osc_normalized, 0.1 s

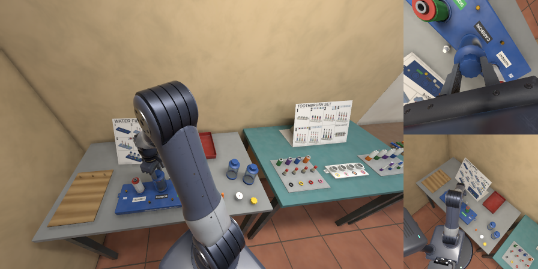R 460 18 170, 0 0 -100, -55 83 0, 36. Base. Camera 6 102 790, 58 -47 -67, -63 -78 0

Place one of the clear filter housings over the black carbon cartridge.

[0.000, 0.000, 0.000, -0.004, 0.005, -0.120, 0.08, 0.000, 0.000, 0.000]
